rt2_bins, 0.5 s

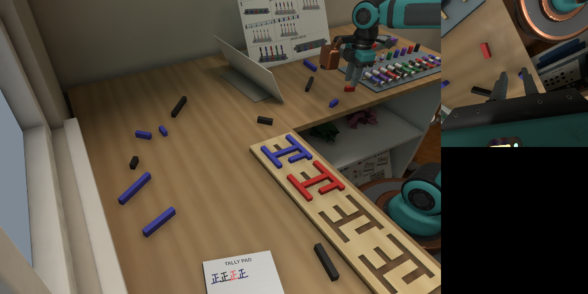R 424 -42 86, 0 1 -100, -80 61 1, 30. Base. Camera 92 987 644, 51 -56 -66, -74 -67 -1

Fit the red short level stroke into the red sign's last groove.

0 139 87 101 128 129 122 186 128 128 128
